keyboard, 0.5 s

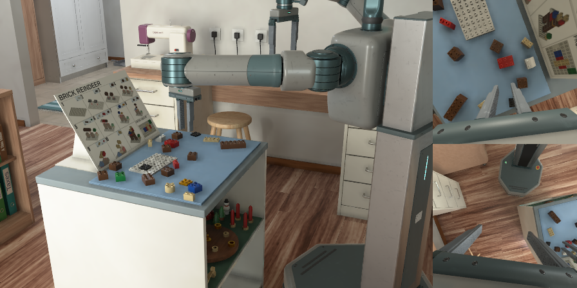R 269 355 1971, 0 100 0, -72 0 -70, 128. L -129 616 1775, 0 100 -1, -77 0 63, 34. Camera 685, -1 36 93, 100 2 0

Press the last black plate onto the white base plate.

L> d26 f9 w53 e2
